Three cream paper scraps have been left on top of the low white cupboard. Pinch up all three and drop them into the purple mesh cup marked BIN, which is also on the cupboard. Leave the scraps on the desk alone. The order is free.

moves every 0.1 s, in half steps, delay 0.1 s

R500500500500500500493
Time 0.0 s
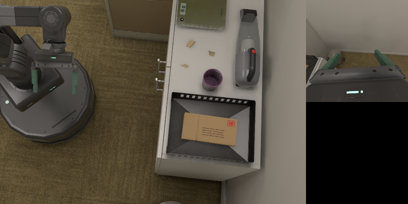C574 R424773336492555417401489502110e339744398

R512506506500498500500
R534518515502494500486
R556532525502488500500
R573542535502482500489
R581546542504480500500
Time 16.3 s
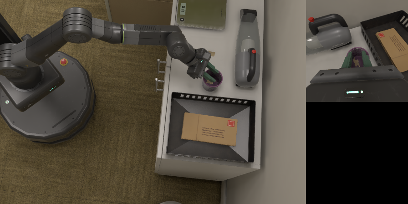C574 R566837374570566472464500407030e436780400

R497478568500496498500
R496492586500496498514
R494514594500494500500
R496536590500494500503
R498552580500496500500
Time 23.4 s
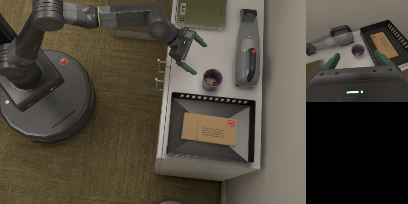C574 R548811380570566472463500407109e416762402

done
